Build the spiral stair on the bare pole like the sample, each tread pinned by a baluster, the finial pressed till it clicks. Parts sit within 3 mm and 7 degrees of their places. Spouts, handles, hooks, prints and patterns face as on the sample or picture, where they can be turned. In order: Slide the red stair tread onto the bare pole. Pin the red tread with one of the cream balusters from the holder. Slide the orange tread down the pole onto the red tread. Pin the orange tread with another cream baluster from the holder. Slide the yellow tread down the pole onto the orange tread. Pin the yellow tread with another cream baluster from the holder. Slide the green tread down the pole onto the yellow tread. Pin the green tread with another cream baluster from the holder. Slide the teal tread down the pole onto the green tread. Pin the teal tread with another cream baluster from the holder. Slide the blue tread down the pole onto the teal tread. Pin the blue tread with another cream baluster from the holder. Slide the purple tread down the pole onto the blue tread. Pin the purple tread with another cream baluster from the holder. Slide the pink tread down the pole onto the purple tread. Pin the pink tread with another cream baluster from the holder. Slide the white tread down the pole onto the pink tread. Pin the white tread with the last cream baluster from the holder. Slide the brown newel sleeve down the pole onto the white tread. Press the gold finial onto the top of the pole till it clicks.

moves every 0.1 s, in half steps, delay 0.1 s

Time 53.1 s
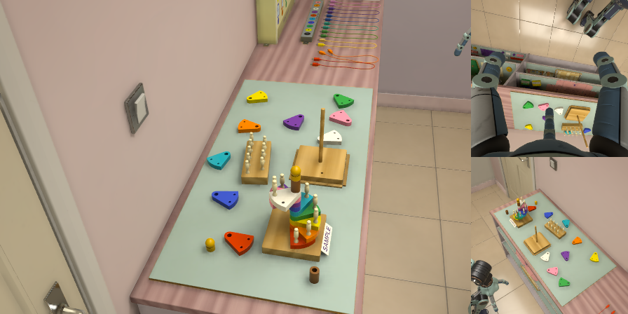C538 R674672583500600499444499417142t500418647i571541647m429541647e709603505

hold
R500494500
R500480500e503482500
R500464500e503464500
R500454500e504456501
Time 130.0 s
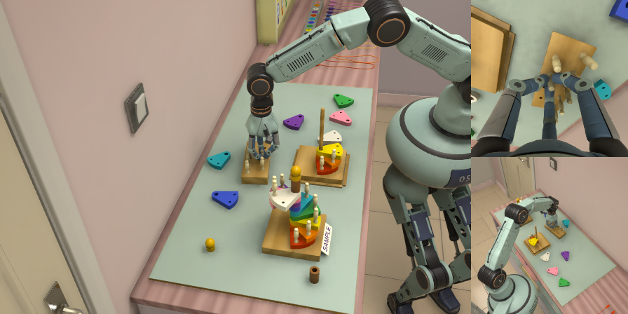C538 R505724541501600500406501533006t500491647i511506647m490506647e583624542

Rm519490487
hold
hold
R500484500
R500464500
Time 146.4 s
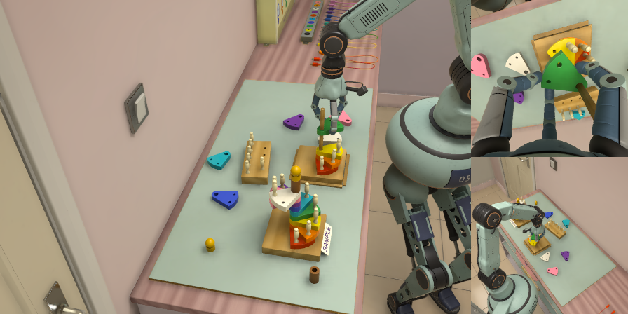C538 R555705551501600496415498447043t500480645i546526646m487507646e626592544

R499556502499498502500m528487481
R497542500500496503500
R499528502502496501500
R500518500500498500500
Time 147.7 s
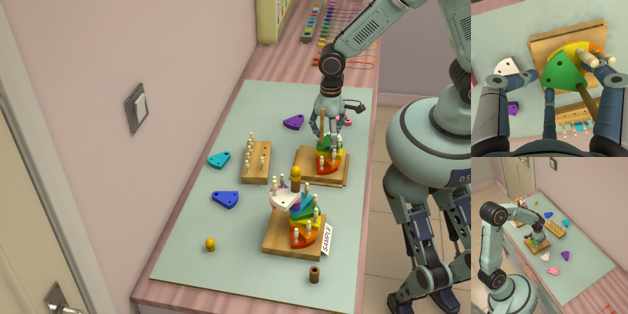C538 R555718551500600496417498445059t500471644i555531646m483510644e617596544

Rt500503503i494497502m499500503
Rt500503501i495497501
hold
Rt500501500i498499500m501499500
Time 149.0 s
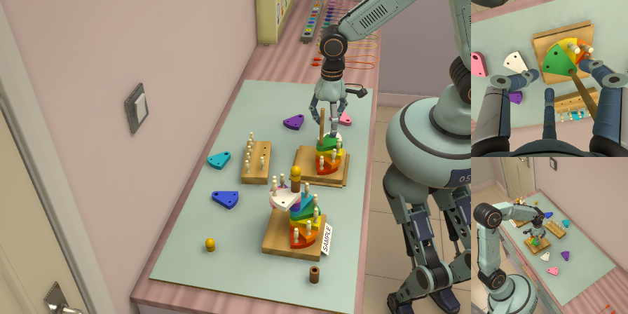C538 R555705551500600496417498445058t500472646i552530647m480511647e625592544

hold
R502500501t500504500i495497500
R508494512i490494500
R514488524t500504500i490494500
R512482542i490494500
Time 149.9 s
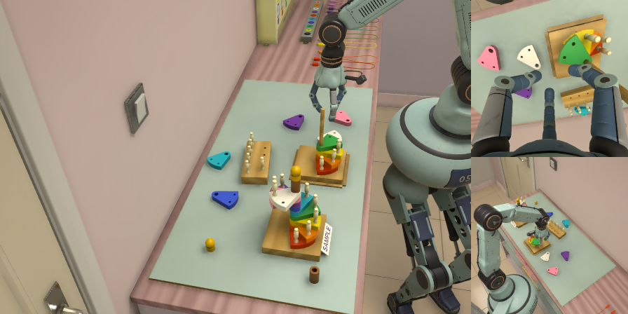C538 R555701562500600496417497445042t500477646i535520647m480511647e626591549

R412504502502512501500i489494500
R407510471503522500500t500502500i498499499m503498499
R406514447503532500500t500507498i494497497m509495496
R410518433502536501500t500501500i497498499m502499499
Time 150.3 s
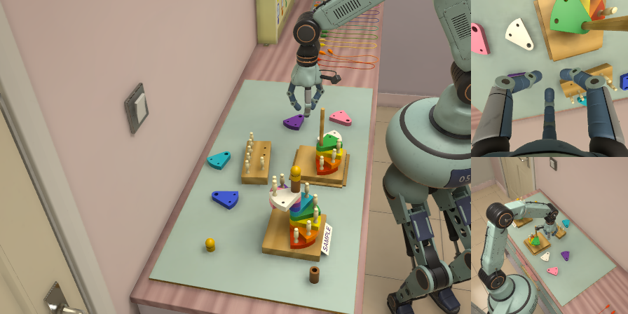C538 R537701563500600497412499453032t500478646i524514647m481511647e612598551

R415522424502538501500t500503499i492495498m504498498
R421524420502536501500t500496501i498499501m495503502
R425528419500536500500
R431530427500536500500
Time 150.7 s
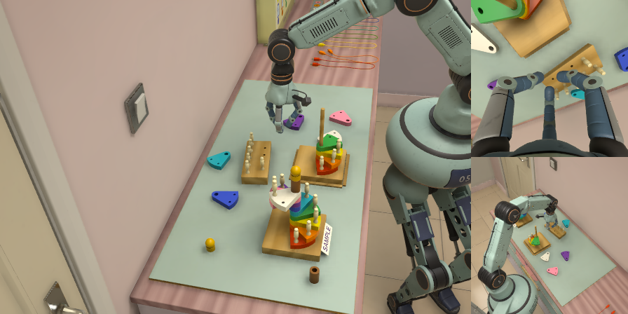C538 R518705547500600499402500478023t500481646i519511645m485509645e598608545

R442530438502534501500
R459526455502528501500
R476520472499520502500
R489510485
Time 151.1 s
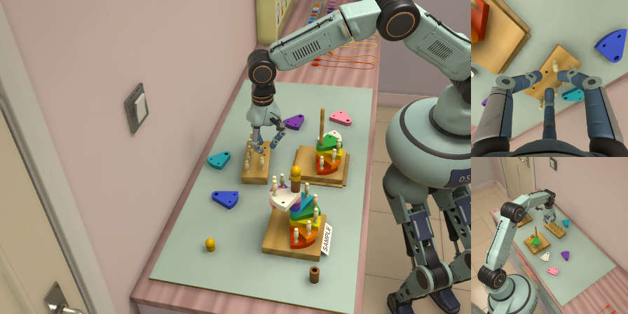C538 R506712534501600501400501503029t500478646i520512646m481511646e587621539

hold
R500500500500500500500
hold
hold
R499510502
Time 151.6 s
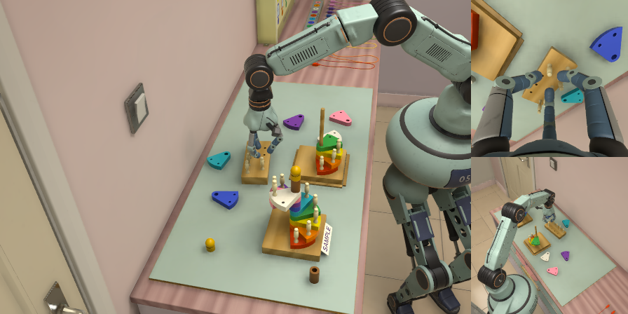C538 R505713532501600500400501507029t500478646i520512646m481511646e586622539

R499524502
R500534500
R500536500
R500532500
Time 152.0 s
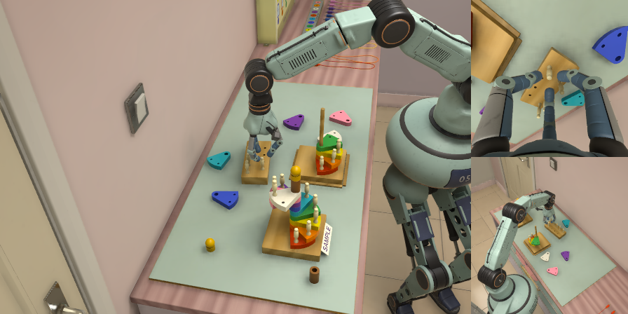C538 R504717532501600500400501507029t500478646i520512646m481511646e585624539

R500526500
R500518500
R500510500
R500504500
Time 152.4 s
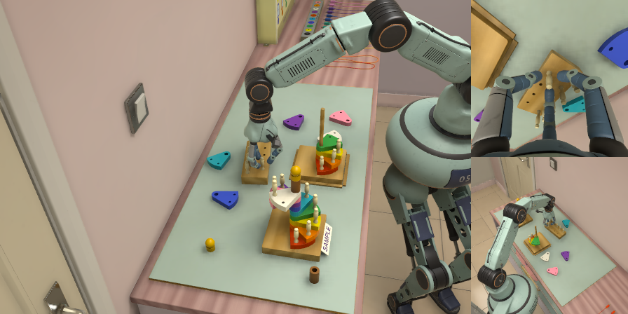C538 R504723533501600500400501507029t500478646i520512646m481511646e583626538

hold
hold
Rt500504500i497498500m504498500
hold
Rt500504500m504498500
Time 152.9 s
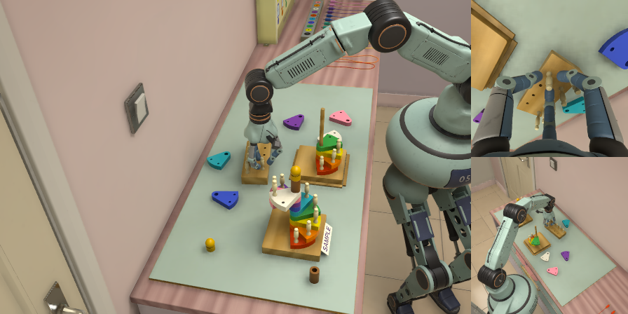C538 R504724533501600500400501507026t500480646i519511646m482510646e583626538

Rt500504500i497498500m504498500
Rt500504500i497498500m504498500
Rt500504500i497498500m504497500
Rt500504500i497498500m504497500
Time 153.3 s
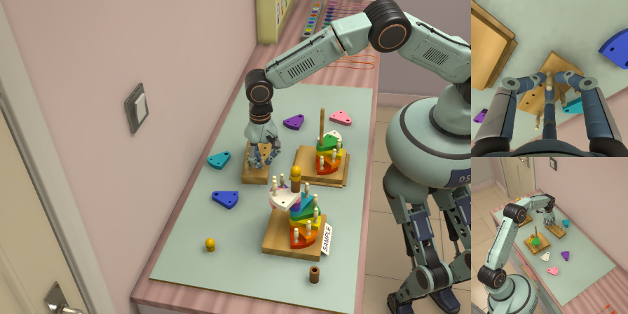C538 R504724533501600500400501507016t500485646i515509646m487508647e583626538

Rt500504500i497498500m504497500
Rt500504500i497498500m504498500
Rt500504500i496498500m505498500
Rt500502499i497498499m504498498
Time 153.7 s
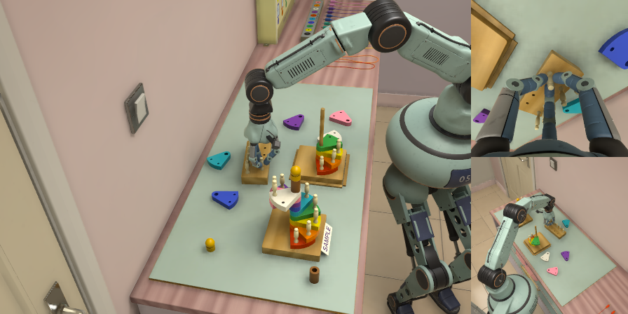C538 R504724533501600500400501507009t500489647i513507647m490506647e583626538

Rt500508496i490494494m511493493
Rt500513492i483490489m518490487
Rt500514492i482490488m518489487
Rm518490488
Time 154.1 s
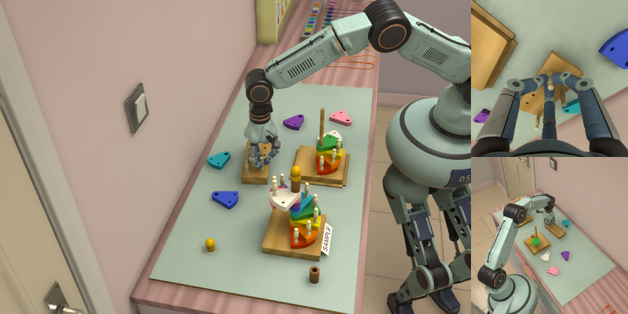C538 R504724533501600500400501507006t500490646i512506646m492505646e583626538

hold
hold
R501486498
R501468498
R503448500
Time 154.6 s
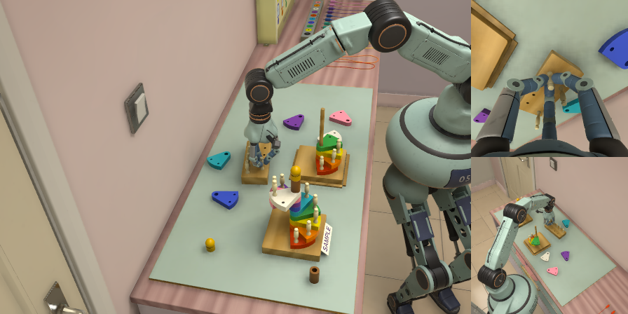C538 R504723532501600500400501507006t500490646i512506646m492504646e583626538

R508432499
R532420493
R556416487500502500500
R576418480500504500500
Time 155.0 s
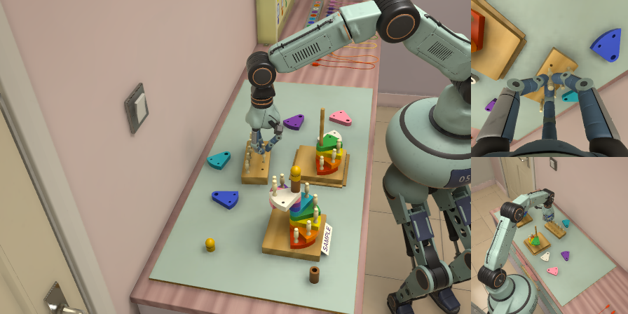C538 R507709532501600500400501507006t500490646i511506646m492504646e589619539

R589428478
R597436477500504497500
R600444480500504497500
R605452486501504498500
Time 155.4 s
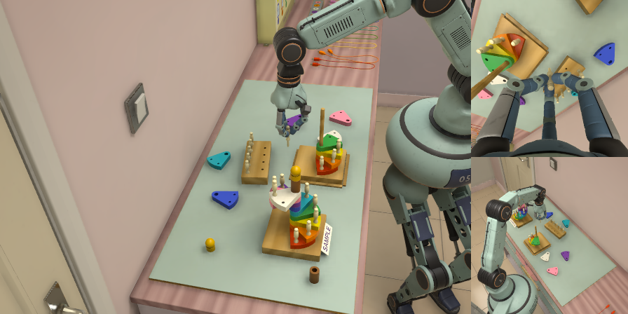C538 R526693528500600500400500510006t500490646i511506646m492504646e608603537

R609458497501504498500
R603472514500504497500
R595488530500504497500
R570510548
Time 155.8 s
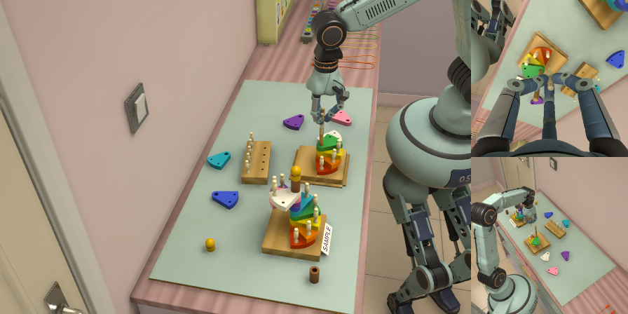C538 R549684527500600500401500513006t500490646i511506646m492504646e630592538

R549532560501504498500
R526552559i482492489m517490488
R513564553500504500500
R503556534
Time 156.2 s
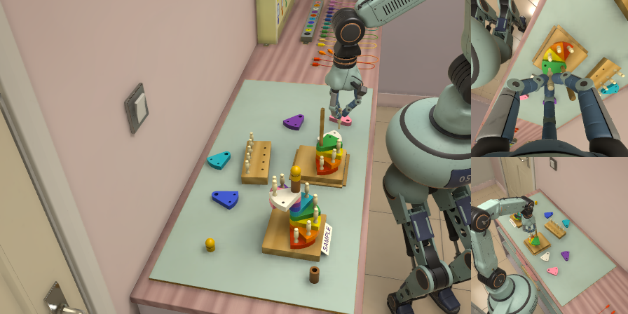C538 R561690539500600500401500515006t500490646i511506646m492504646e638589541

R500540516
R499520504
hold
hold
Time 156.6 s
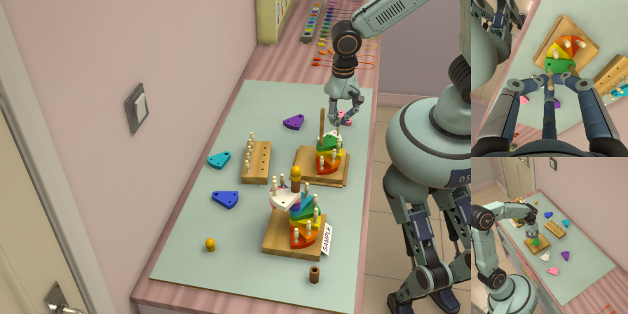C538 R561699544500600500401500516006t500490646i511506646m492504646e634590542

hold
R502512501497500500500
R502524504
R500524503497500500500
R500520500
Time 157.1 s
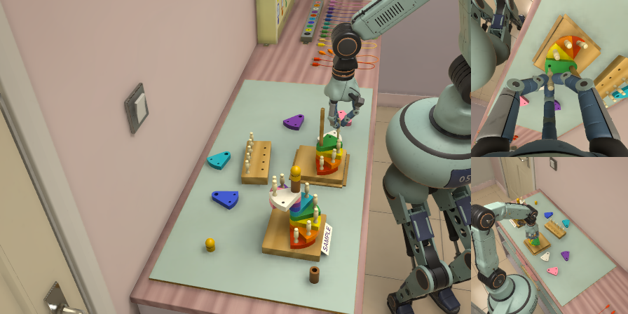C538 R562702544500600499401500516006t500490646i511506646m492504646e633590542

R500518500
R500520500
R500520500
R500522500
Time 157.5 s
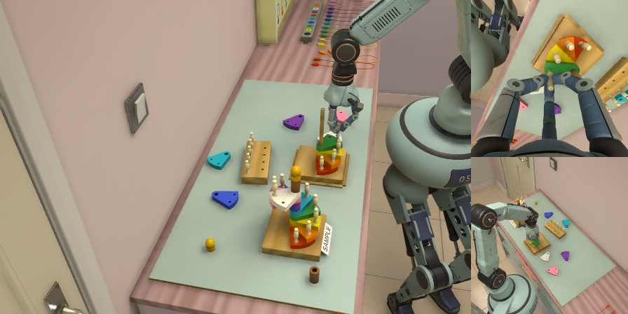C538 R561706544500600498401500516005t500490646i511506646m492504646e630591542

R500522500
R500520500
R500520500
R500518500
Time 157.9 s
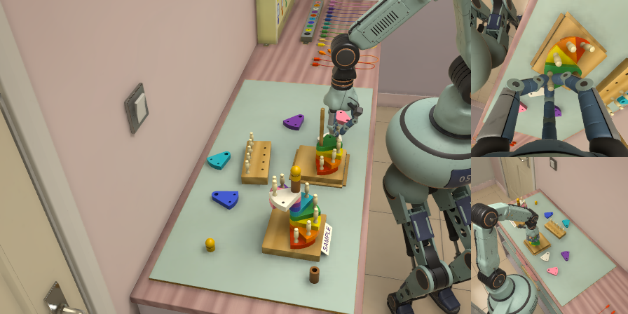C538 R561709544500600498401500516005t500490646i511506645m492504646e628592541

R500514500
hold
hold
hold
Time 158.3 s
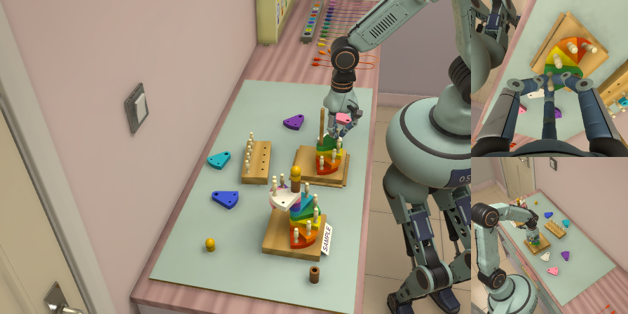C538 R561711544500600498401500516006t500490646i511506646m491505646e627592541

Rt500506497i491495495m509495495
Rt500500499i499500500m501500500
Rt500498500i502501500m498501500
Rt500496500i503502500m497502500
Rt500493501i505503500m493504500
Rt500493501i506503501m493504500
Ri502501500m496503500
